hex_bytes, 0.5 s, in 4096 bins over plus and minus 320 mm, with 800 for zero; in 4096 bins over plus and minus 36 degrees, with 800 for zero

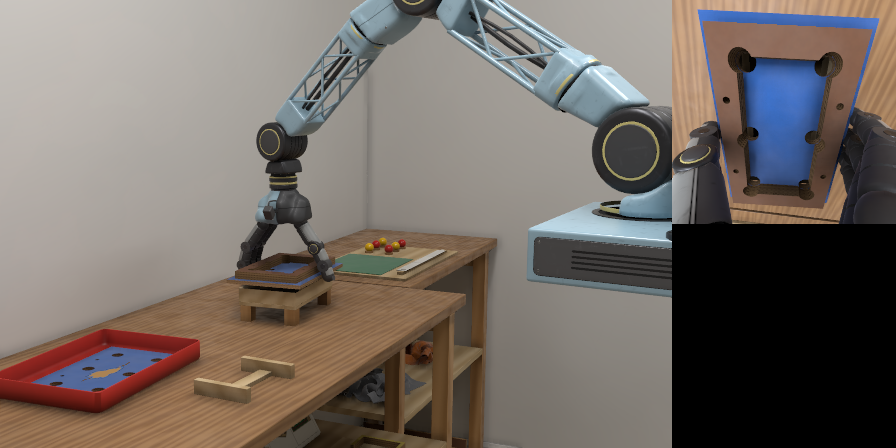R -106 405 1964, 3 100 -1, -94 3 34, 152, tips 0 -96 174, 30 88 177, 0 87 177, -30 87 177. Camera 495, 0 15 99, 100 0 0

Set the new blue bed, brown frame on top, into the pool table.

80380084481B80B7FD0008007B67E38008227F780082A7F480082A7F4
